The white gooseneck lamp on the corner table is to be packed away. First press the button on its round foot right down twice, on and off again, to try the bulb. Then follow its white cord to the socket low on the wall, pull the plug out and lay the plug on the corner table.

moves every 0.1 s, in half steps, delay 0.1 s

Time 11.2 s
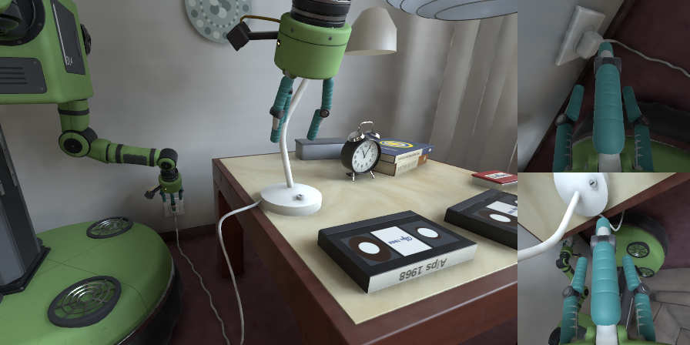C519 R510510346488591540526542413055e455462291 L409610491486591538597520487061e351538455

L496518513
L494538525
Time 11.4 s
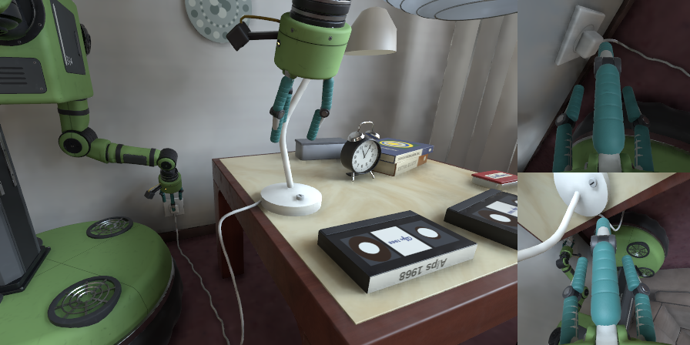C519 R510510346488591540526542413055e455462291 L409610491486591538597520487061e351538455

L492550535
L492550535
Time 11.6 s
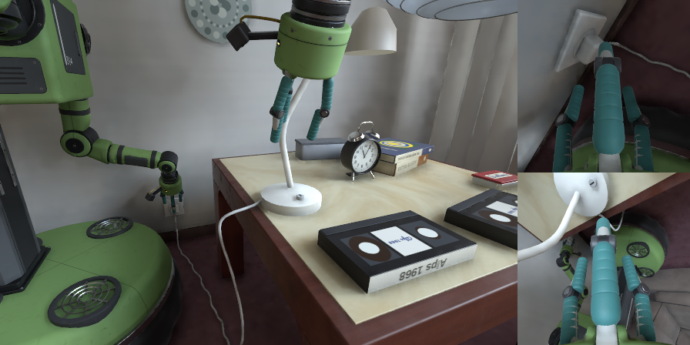C519 R510510346488591540526542413055e455462291 L408614494486591538597520487061e352538456

L492546529
L492540523
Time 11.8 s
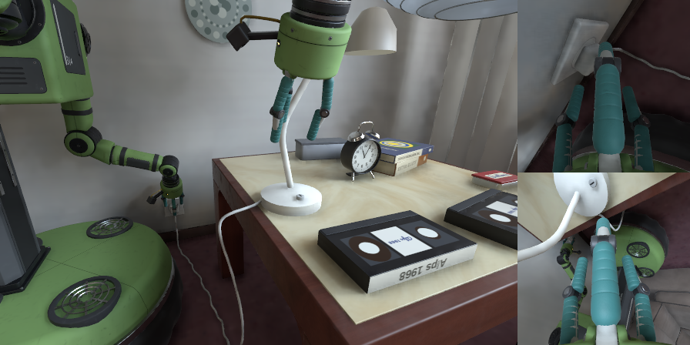C519 R510510346488591540526542413055e455462291 L407619497486591538597520487061e354538457

L492538516
L495534515
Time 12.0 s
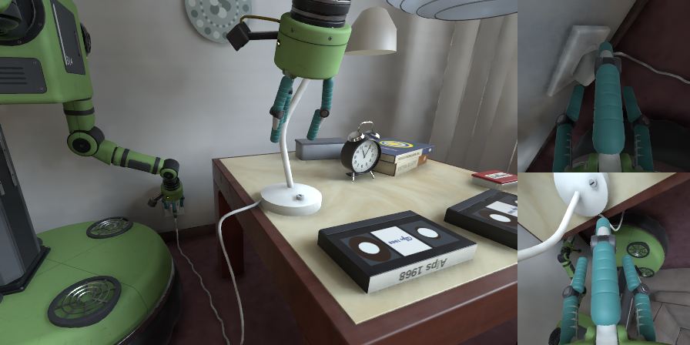C519 R510510346488591540526542413055e455462291 L407623499486591538597520487061e355538458

L497522509
L498510506500500500460
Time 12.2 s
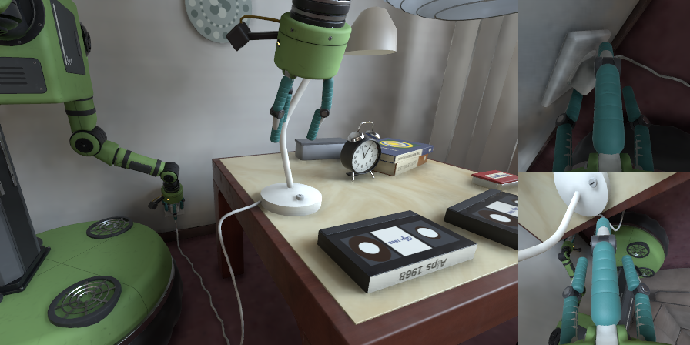C519 R510510346488591540526542413055e455462291 L406626500486591538597520487061e357538459

L499502502500500500460
L499502502500500500460
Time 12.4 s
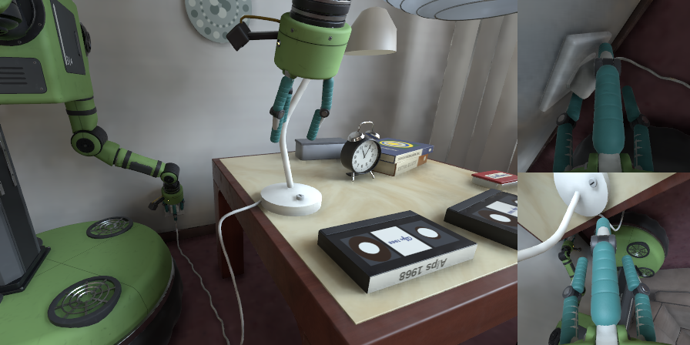C519 R510510346488591540526542413055e455462291 L406627501486591538597520487052e357538459

L499502502500500500460
L499502502500500500490
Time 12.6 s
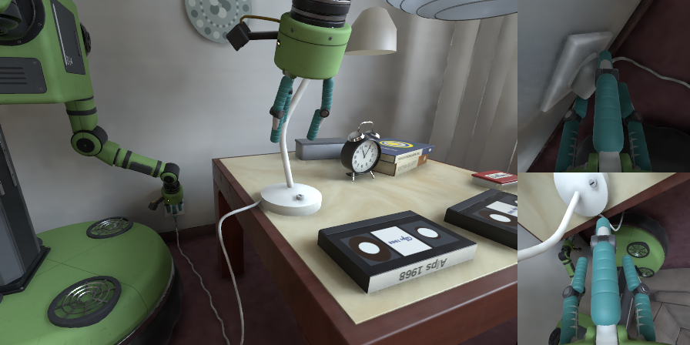C519 R510510346488591540526542413055e455462291 L406627501486591538597520487041e357538459

L499502502500500500490
L500502500500500500490
L504502493
L507502485
